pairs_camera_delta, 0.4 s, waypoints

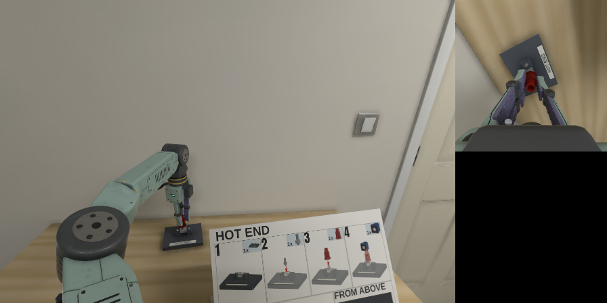R -166 240 745, 0 94 34, -26 33 -91, 20. Base. Camera 1372, 0 -94 -34

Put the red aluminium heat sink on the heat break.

position x=+0 y=+2 z=+1 rotation rx=+0.0 ry=+47.3 rz=+17.4 grip=-20 | base forward=+0 left=+0 turn_left=+0.0
